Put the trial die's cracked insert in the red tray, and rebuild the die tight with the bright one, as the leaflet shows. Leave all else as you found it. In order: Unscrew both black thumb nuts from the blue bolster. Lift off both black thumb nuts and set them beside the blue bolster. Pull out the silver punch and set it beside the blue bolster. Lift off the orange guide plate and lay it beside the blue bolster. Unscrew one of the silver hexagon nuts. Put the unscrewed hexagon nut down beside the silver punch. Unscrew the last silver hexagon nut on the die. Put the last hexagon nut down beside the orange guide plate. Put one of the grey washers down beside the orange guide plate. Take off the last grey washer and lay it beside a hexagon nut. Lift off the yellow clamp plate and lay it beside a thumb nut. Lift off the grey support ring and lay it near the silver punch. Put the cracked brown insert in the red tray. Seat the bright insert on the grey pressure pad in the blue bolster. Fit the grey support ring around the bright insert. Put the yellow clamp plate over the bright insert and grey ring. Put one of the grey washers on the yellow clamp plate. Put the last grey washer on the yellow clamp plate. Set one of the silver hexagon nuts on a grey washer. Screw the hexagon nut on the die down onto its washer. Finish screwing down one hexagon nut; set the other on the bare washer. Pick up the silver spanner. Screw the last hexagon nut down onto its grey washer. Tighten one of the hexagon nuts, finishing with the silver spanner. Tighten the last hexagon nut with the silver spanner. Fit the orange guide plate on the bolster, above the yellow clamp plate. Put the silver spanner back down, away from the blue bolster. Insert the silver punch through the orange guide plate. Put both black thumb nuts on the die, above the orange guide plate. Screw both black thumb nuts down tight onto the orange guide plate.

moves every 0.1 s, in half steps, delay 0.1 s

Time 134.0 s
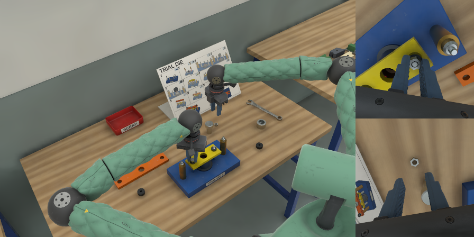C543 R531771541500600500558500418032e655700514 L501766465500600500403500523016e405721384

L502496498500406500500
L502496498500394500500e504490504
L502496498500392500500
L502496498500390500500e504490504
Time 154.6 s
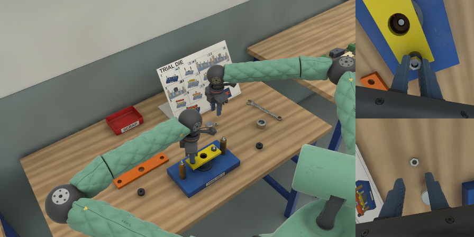C543 R531771541500600500558500418032e655700514 L501765464500600500508500400016e406714383

L502496500500392500500e504492504
L502496500500392500500
L504496500500390500500e504486504
L504496500500392500500
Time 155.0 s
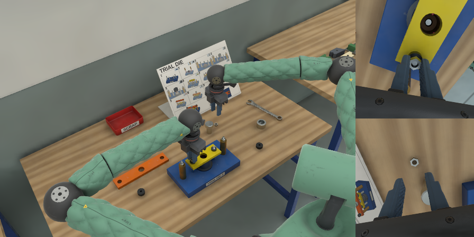C543 R531771541500600500558500418032e655700514 L501765464500600500579500439016e406711382

L502496500500392500500e506486504
L502496500500390500500
L502496500500392502500
L502496500500392502500e506484506
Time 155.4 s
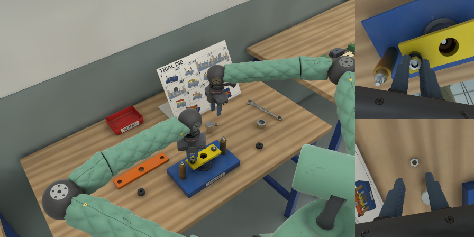C543 R532771541500600500558500418032e655700514 L501765464501600500599500517016e407707381

L502496500500390500500
L502496500500392500500e506480502
L502496500500392502500
L502496500500394502500
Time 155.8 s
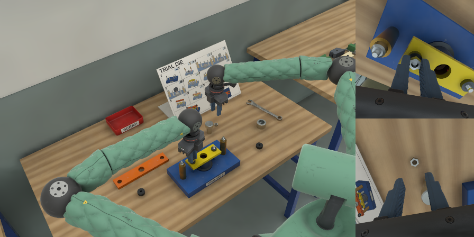C543 R531771541500600500558500418032e655700514 L501765464501600500554500584016e407703381

L502496500500392500500
L502496500500404500500e506484504
L502496500500446500500
hold
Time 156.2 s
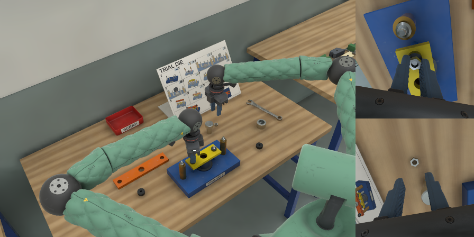C543 R531771541500600500558500418032e655700514 L501765464500600500479500598016e408699380

hold
hold
L502496500500500500511
hold
hold
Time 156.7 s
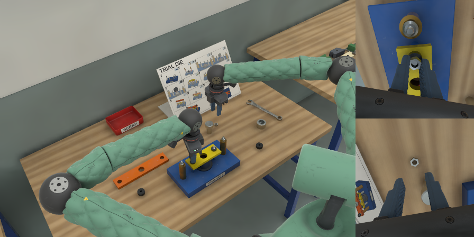C543 R531771541500600500558500418032e655700514 L501765464500600500471500596016e409698380

hold
L502498498500514502500
L502498498502556502500
L502498498500594500500
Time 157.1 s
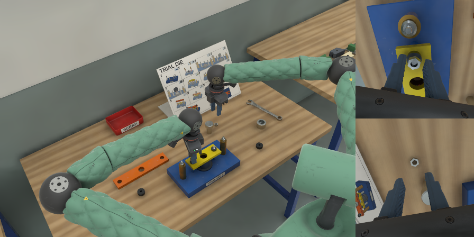C543 R532771541500600500558500418032e655700514 L501765465500600500475500597027e409698380

L500498498500606500500e496526508
L502496498500608500500
L502496498500608500500
L502498498500610500500e498526510
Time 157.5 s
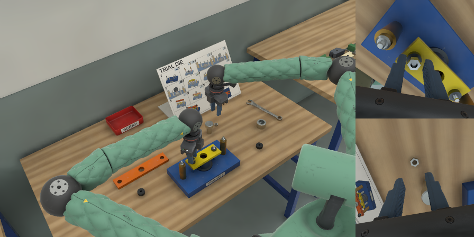C543 R531771541500600500558500418032e655700514 L501765465500600500549500587027e408702381

L502498498500606500500
L502498498500608500500e500520510
L500498498500610500500
L500496498500608500500
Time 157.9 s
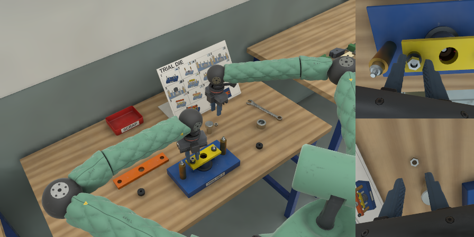C543 R531771541500600500558500418032e655700514 L501765465500600500598500522027e407707382

L502498498500608500500e500522510
L502498500500608500500
L502498498500608500500
L502498498500608500500e498524508
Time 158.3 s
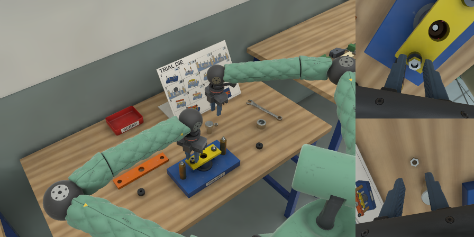C543 R531771541500600500558500418032e655700514 L501765465500600500582500443027e406710382

L502496498500608500500
L502496498500608500500e500520508
L502498498500608500500
L502498500500608500500
